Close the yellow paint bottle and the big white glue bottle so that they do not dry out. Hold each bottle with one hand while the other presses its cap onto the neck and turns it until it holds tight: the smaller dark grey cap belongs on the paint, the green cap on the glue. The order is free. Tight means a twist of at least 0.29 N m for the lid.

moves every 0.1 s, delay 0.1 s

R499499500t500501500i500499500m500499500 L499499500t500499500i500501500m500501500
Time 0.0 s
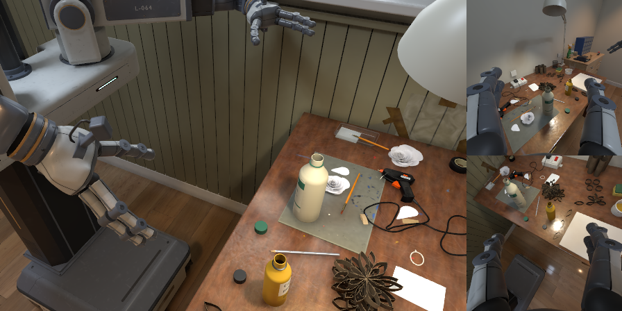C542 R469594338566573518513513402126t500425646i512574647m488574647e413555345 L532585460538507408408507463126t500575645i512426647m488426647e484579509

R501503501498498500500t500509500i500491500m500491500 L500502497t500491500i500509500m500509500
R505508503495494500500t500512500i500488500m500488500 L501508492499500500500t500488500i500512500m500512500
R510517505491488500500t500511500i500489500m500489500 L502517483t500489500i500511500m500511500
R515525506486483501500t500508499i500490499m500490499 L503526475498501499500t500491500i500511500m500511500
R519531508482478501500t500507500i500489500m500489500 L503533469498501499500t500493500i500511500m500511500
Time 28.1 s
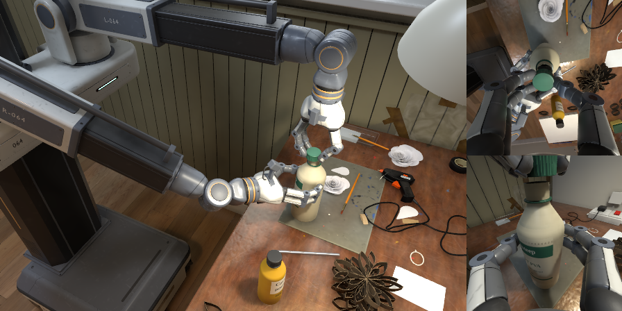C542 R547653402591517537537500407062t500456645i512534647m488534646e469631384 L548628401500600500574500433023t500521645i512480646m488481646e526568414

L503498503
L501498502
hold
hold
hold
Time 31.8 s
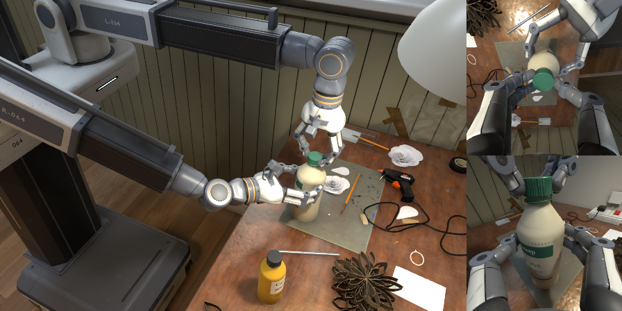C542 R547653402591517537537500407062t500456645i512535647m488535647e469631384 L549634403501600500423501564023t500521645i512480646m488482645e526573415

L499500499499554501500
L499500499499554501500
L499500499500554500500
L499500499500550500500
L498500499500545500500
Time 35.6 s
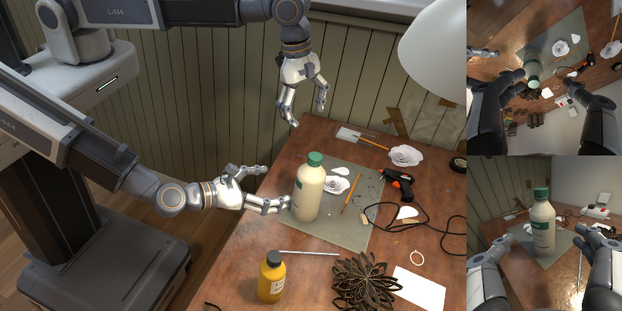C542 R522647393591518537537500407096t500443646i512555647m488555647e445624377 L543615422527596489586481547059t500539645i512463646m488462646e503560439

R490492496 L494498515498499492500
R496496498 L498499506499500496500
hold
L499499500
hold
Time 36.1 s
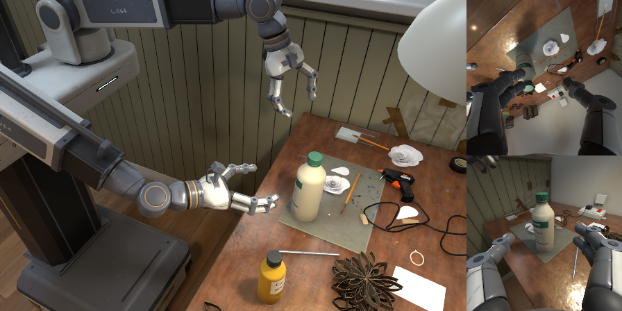C542 R517644390591518537537500407096t500443646i512555647m488555647e440621375 L541614429540591485583472549059t500539645i512463646m488462646e493562447

hold
hold
hold
hold
hold
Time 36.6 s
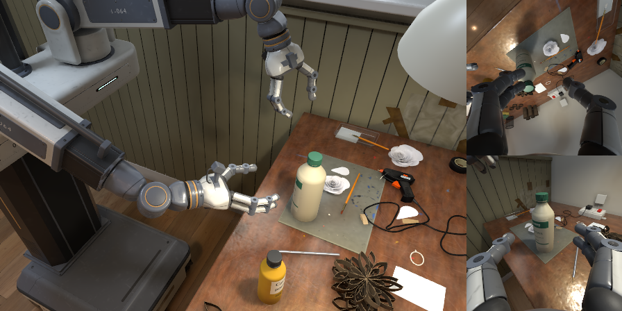C542 R517644390591518537537500407096t500443646i512555647m488555647e440621375 L541614429540591485583472549059t500539645i512463646m488462646e493562447

hold
hold
hold
hold
hold
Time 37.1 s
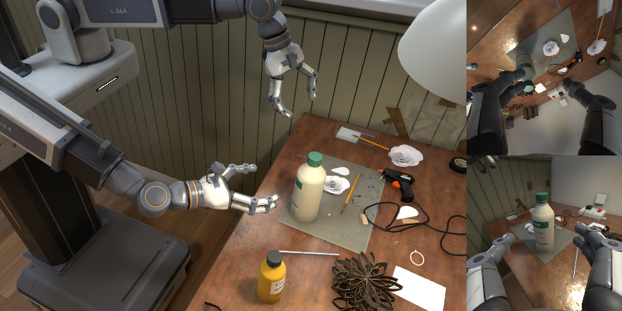C542 R517644390591518537537500407096t500443646i512555647m488555647e440621375 L541614429540591485583472549059t500539645i512463646m488462646e493562447

done
